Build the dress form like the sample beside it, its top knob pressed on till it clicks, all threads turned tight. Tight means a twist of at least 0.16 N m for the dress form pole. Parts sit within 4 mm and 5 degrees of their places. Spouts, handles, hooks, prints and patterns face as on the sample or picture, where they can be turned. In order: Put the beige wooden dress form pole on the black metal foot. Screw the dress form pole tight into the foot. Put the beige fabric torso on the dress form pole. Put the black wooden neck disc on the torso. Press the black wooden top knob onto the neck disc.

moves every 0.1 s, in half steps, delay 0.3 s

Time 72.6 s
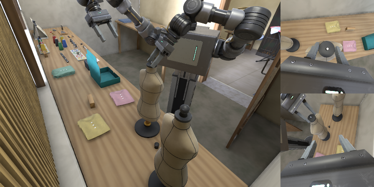C536 R467558440551578464443500418074e462521530 L515585431444582489480500598052e610534416

L500502500500500500514
hold
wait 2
L504498502
L508492501
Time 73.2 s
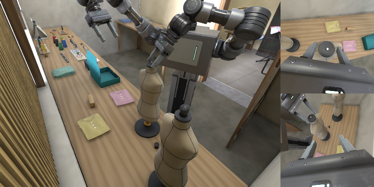C536 R467558440551578464443500418074e462521530 L515585431444582489480500598066e610534416

L519482502
L535472500
L555472494500502500482
L574484482
L584510470500504500500
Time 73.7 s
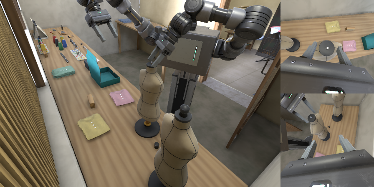C536 R467558440551578464443500418074e462521530 L517583432444582489480500598066e613532416

L585538457
L577566451501504498500
L567584449501504498500
L550598452501504498500
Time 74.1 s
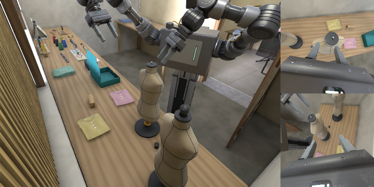C536 R467558441551578464443500418074e462521530 L531581428443582489482500598048e628535410

L535606456500504500500e541570466
L519612462500504500500
L509618465500504500500
L499620467500504500500
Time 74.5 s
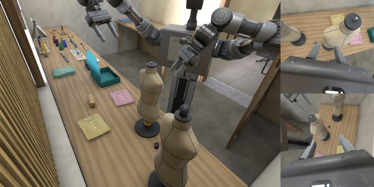C536 R467558440551578464443500418074e462521530 L543597418443582491485500599048e640548402

L494620469500504500500
L489618471500504500500
L486620472500504500500e493574486
L484618473e491574490
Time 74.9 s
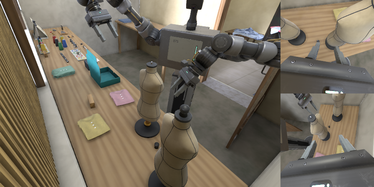C536 R467558440551578464443500418074e462521531 L545620411443582493488500599048e642565396

L483616475500504500500
L483618475
L481618474500504500500
L481620474
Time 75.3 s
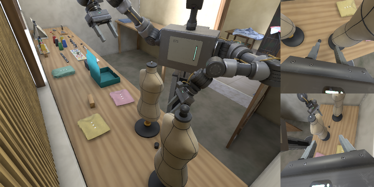C536 R467558440551578464443500418074e462521530 L542643406443582495490500600048e640581394

L480618471497504501500
L481612474
L482600477499504502500
L486580483
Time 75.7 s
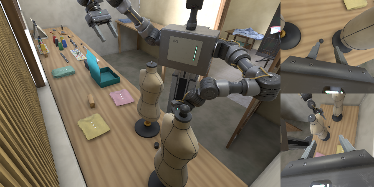C536 R467558440551578464443500418074e462521530 L538666401443582496493499600048e637597394

L490552487
L494528493500500500500
hold
hold
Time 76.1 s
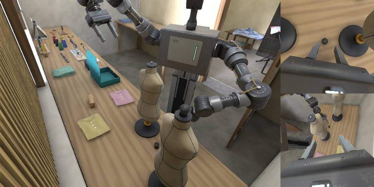C536 R467558440551578464443500418074e462521530 L535684396443582497495500600048e634608396

hold
hold
hold
L495510498500500500493
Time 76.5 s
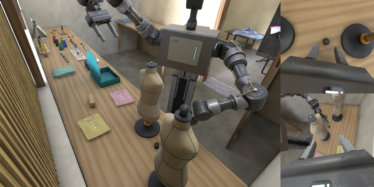C536 R467558440551578464443500418074e462521530 L535687396443582497495500600048e633609396

L488520497
L478534495
L470544493e461518509
L470546493
L476538496
L484526497497500501500
